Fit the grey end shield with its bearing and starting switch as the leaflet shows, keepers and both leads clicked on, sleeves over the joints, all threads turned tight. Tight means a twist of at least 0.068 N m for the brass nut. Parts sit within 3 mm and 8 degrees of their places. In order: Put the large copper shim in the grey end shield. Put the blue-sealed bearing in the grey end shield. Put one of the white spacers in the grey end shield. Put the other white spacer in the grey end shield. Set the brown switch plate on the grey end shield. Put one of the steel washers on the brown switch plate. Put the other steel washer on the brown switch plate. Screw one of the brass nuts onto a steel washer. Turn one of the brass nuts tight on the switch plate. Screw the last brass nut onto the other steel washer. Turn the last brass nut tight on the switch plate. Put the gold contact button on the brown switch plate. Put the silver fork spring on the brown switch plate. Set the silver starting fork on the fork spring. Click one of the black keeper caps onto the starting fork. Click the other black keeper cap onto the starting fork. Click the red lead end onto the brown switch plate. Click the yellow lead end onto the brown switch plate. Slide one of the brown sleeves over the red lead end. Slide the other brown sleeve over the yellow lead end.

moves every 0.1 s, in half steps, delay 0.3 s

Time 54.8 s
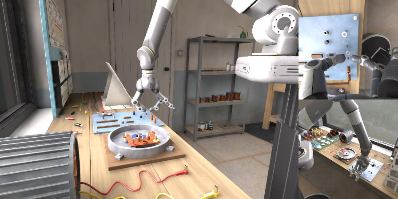C513 R499564473500600500598500521014t500480657i530624657m500518660r470625657e540410443

R500522500
R502510499
hold
R500502500
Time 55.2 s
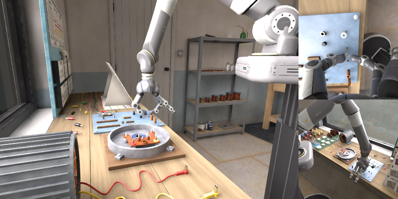C513 R499569473500600500598500521014t500480657i530624657m500518660r470625657e537414444

hold
Rt500504501m500496501
Rt500505501
Rm500495500
Rt500504500m500495500
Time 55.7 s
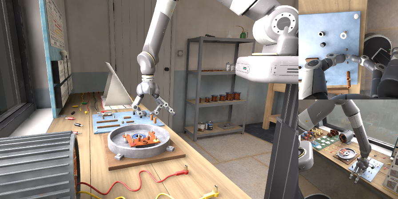C513 R499570473500600500598500521013t500481657i530624657m500517660r470625657e537414445

Rt500499499m500499499
Rt500501499i500498502m500496498r500497503
Rt500502498i500493506m500495497r500493506
Rr500493506
Ri500492506r500492506
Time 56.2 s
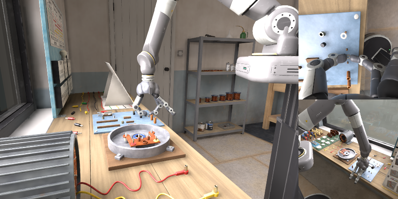C513 R499570473500600500598500521008t500483658i530624657m500514660r470625657e537414445

R500498500i500492506r500492506
R500490500i500492506r500492506e506492506
R500472500500494500500i500492505r500492505
R498454494500484500500i500492505r500493505
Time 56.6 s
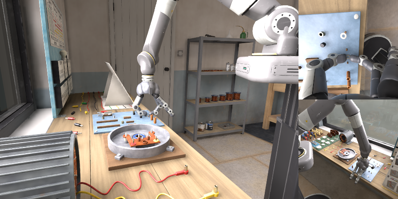C513 R499570473500600500598500521007t500483658i530616664m500514660r470616664e537414445

R494444466500460500500
R486448432499436498500i500494503r500495503
R479468411500420500500r500498501
R478488402500410500500i500496502
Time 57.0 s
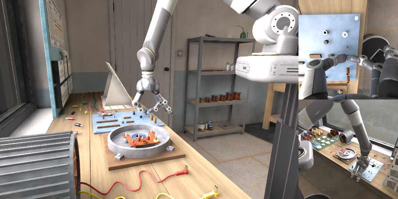C513 R498561470500600500593500536007t500483658i530606671m500514660r470607670e542407443

R480498402501404497500i500498501r500499500
R480498405499406498500
R479498408497406499500e497502492
R480500412498406501500r500497502e496504493
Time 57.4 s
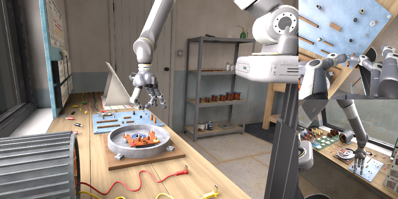C513 R494557452500600500558500582007t500483658i530601673m500514660r470605672e544404436

R480500412500406500500e493508490
R480500410500406500500
R480500405498406501500
R478498402498408501500
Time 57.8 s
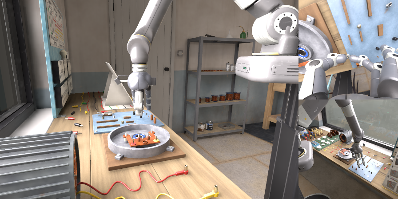C513 R490556431500600500487500599007t500483658i530601673m500514660r470602673e543405433

R478498399499414498500
R478500399499424498500
R482500418498444501500
R487498441498466501500
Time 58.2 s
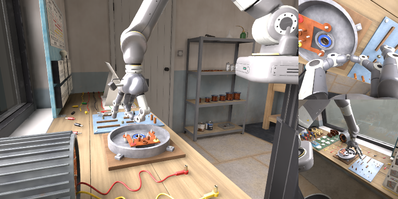C513 R484556407500600500419500559007t500483658i530601673m500514660r470600674e540408429

R492498467498484501500
R496500483
R498500494500500500500
hold
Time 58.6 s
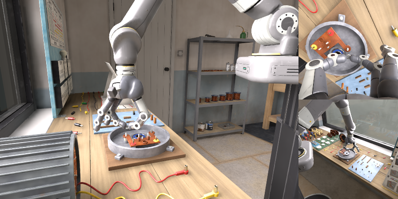C513 R481556393500600500405500532007t500483658i530601673m500514660r470600674e537411424

hold
hold
hold
R501506497
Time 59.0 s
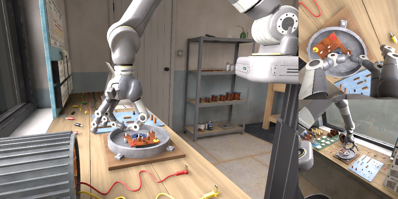C513 R481556392500600500405500532007t500483658i530601673m500514660r470600674e537412423

R499512496
R498512497503498501500
R499512498506498501500
R502512499
R501512502
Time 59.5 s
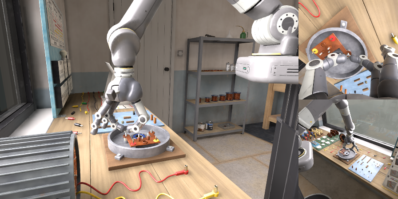C513 R481558391500600500405500531007t500483658i530601673m500514660r470600674e536413422

R500508500
hold
hold
hold
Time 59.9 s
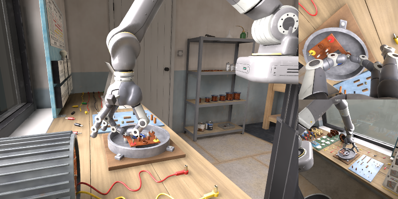C513 R481560391500600502405499531007t500483658i530601673m500514660r470600674e535414421

Rt500501499m500497499
Rt500501500m500499500
Rt500498500m500502500
Rt500497500m500503500
Rt500496500m500504500
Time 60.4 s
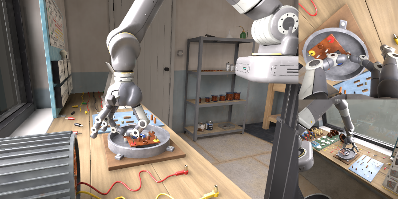C513 R481560391500600502405499531008t500483658i530601673m500514660r470600674e535414420

Ri500512493r500512493
Rt500499500i500516490r500515490
Ri500516489r500514490
R502494506i500513490r500511491
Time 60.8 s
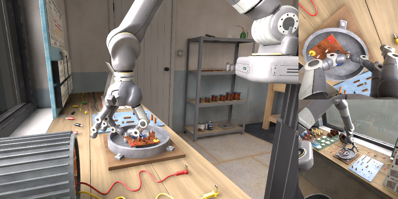C513 R481560391500600502405499531013t500480658i530601673m500517660r470601674e535414420

R502482513i500509493r500511492
R505482535i500506495
R507494568i500504497r500505496
R510502597e507490560
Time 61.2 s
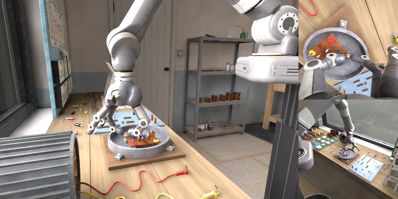C513 R481559392500600502405499531015t500480658i530619661m500518660r470617663e536413421

R512506612500498500500r500501499
R515510615
R515510615499498498500
R513508616
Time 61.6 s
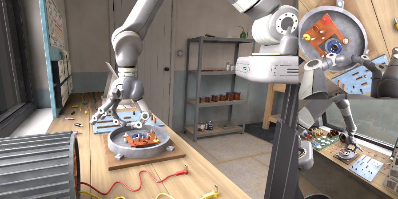C513 R483558409499600502405499531015t500480658i530625657m500518660r470624658e538410433

R514510618499498498500
R513510616
R513508616500498500500
R513508616498498501500e522512577
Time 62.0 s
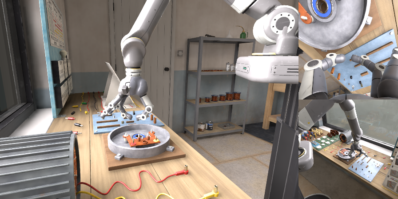C513 R486560435500600501404500529015t500480658i530625657m500518660r470624657e541410448

R514510618e525516577
R514510614500500500500e524518568
R511508606500498500500
R510506587
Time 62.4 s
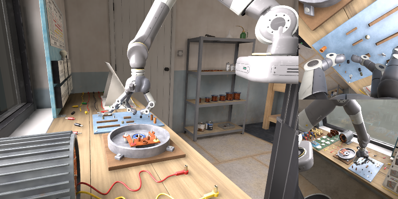C513 R489563464500600500404500527015t500480658i530625657m500518660r470624657e546413465

R507504565
R505504540
R503502522
R502500511
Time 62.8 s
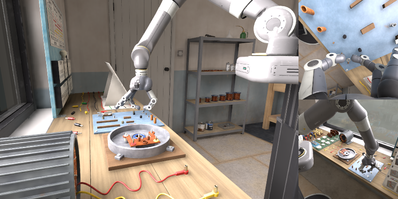C513 R491564483500600500404500526015t500480658i530625657m500518660r470624657e551416476

R501500504
hold
hold
hold
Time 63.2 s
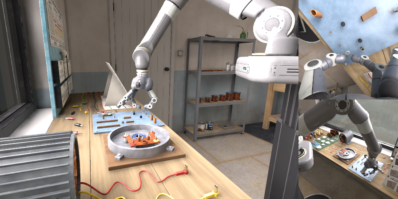C513 R492564487500600500404500526015t500480658i530625657m500518660r470624657e551417478

R502512499
R501524497
R501528497
R499522498
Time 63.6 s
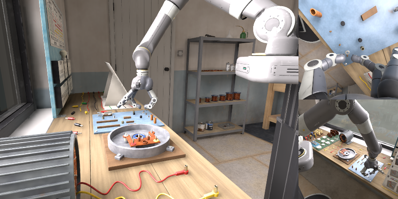C513 R492565487500600500404500527015t500480658i530625657m500518660r470624657e551417478

R500512500
hold
hold
Rt500505500m500495500
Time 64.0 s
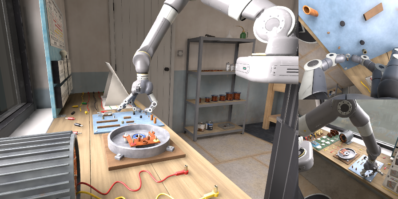C513 R492570486500600500404500527015t500480658i530625657m500518660r470624657e549420478

hold
hold
Rt500504500m500495500
Rt500499499m500498499
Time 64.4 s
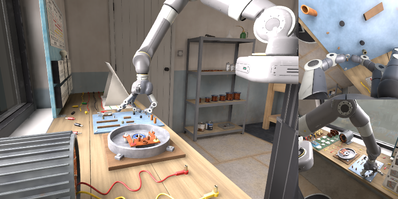C513 R492570486500600500404500527008t500483658i530625657m500514660r470624657e549420478

Rt500501498i500496504m500495497r500495504
Ri500493506r500493506
Rt500503499i500493506m500495498r500492506
R502498499i500492506r500492506
R502494499i500492506r500492506
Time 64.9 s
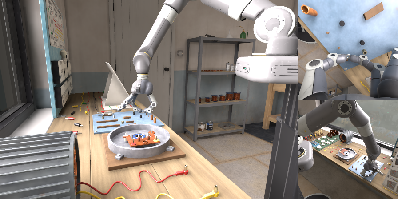C513 R492570486500600500404500527008t500483657i530623658m500514660r470622659e549420478

R500482500500502500500i500492506r500492505
R500460500500508500500i500492506r500492505
R502450474500520500500t500503498i500492505r500492505
R508456430499538498500i500494504r500493504
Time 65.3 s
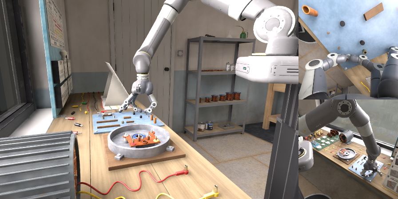C513 R492568486500600500404500527007t500483658i530614665m500514660r470611667e550419478

R510470397501558497500i500495503r500494504
R512484381502572499500i500495502
R514492377500580500500
R516496381500584500500i500497502
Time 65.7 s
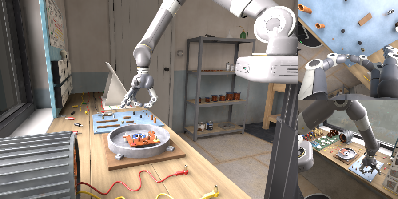C513 R493560476500600500412500548007t500483658i530607670m500514660r470603672e550409466

R515496382499586498500i500497502
R512496381499586498500e493484406
R514496380500586500500e498486403
R515494382500584500500
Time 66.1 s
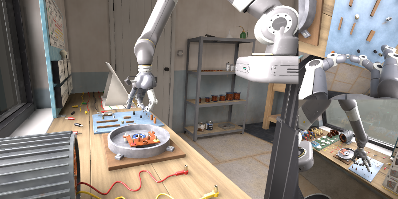C513 R497558446500600500465500594007t500483658i530602673m500514660r470601674e546403443

R513496383500578500500
R514496385500568500500
R514496395500556500500
R509496417500538500500
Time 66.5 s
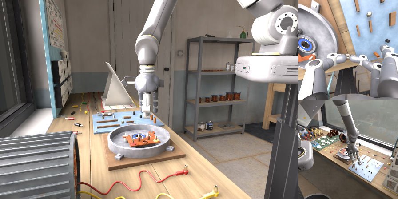C513 R500557420500600500529500596007t500483658i530600674m500514660r470601674e547401421

R507498442500522500500
R504500466500510500500
R502500484
R501498494498500501500
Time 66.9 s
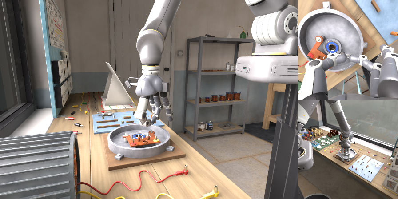C513 R502556401500600500557499582007t500483658i530600674m500514660r470601674e550401405

hold
R499500503500500500500
hold
hold
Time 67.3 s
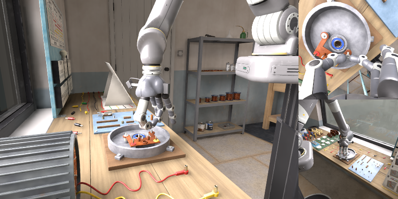C513 R502556398500600500559500581007t500483658i530600674m500514660r470601674e551401404

hold
R500506500
R498512501
R498512501501502497500
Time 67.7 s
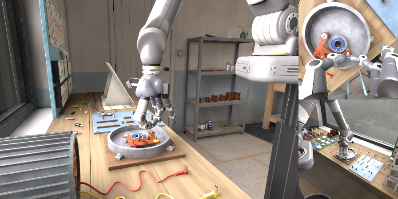C513 R502556399500600500559500581007t500483658i530600674m500514660r470601674e551401404

R500512500499502496500
R500512500
R500510500
R500506500
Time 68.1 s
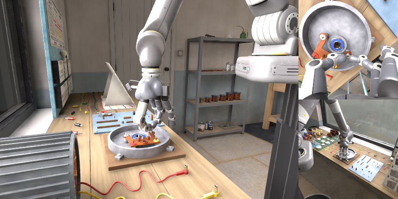C513 R502559399502600500559499580007t500483658i530600674m500514660r470601674e548403404

hold
hold
Rt500502499m500496498
Rt500501500m500499500
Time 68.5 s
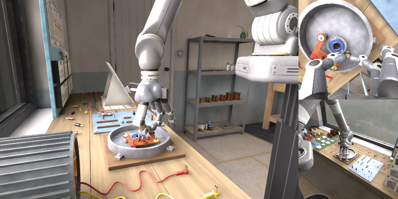C513 R502560399502600500559499580007t500483658i530600674m500514660r470601674e547404404

Rt500499500m500501500
Rt500498500m500502500
Rt500496500m500504500
Rt500497500i500509495m500504500r500509495
Ri500516490r500515490
Ri500516490r500518487
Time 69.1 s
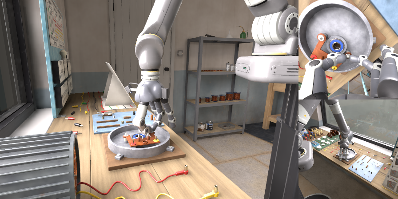C513 R502560399502600500559499580011t500482658i530600674m500515660r470601674e547404404

Ri500514489r500513490
R494488506502498499500i500510492r500510492
R485480517502492499500i500508494r500506495
R465486538500472500500i500505496r500504497
